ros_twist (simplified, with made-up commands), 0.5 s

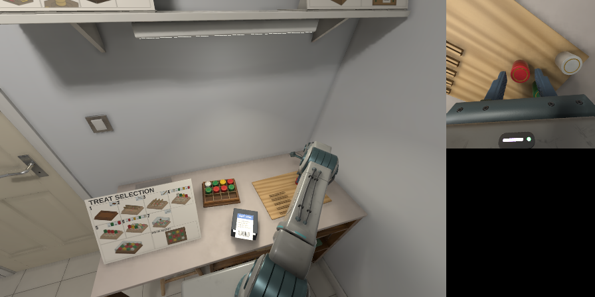R 547 -483 57, 1 0 -100, 63 -77 1, 50. Base. Head -14 40. Camera 6 129 856, 74 -19 -64, -24 -97 0

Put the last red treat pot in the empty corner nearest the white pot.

twist: {linear: {x: -0.001, y: 0.000, z: -0.013}, angular: {x: 0.00, y: 0.00, z: 0.00}}
gripper: {position: 0.050}
cmd_vel: {linear: {x: 0.000, y: 0.000}, angular: {z: 0.000}}
head: {pan: 0.00, tilt: 0.00}
